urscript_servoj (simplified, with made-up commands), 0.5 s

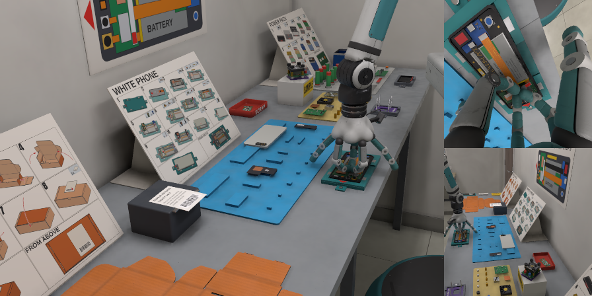R joints -32 31 128 2 21 -48, 397 218 21, 0 1 -100, 21 98 1, 2, tips 0 -8 133, 103 -33 137, 6 7 133, -7 7 134, -103 -34 137. Torso joints 705. Base. Camera 519 1361 576, 16 -90 -39, -99 -15 -6
servoj([-0.5644, 0.5358, 2.2312, 0.0342, 0.3685, -0.8292])
rq_move(252)
set_thumb([0.000, -0.008, 0.133])
set_index([0.103, -0.033, 0.137])
set_middle([0.006, 0.007, 0.133])
set_ring([-0.007, 0.007, 0.134])
set_little([-0.103, -0.034, 0.137])
set_torso([0.705])
set_base([0.000, 0.000, 0.0000])

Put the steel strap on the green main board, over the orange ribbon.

servoj([-0.5661, 0.4550, 2.2443, 0.0289, 0.4362, -0.8218])
rq_move(255)
set_thumb([0.000, -0.007, 0.131])
set_index([0.102, -0.033, 0.138])
set_middle([0.004, 0.005, 0.132])
set_ring([-0.004, 0.004, 0.131])
set_little([-0.102, -0.034, 0.138])
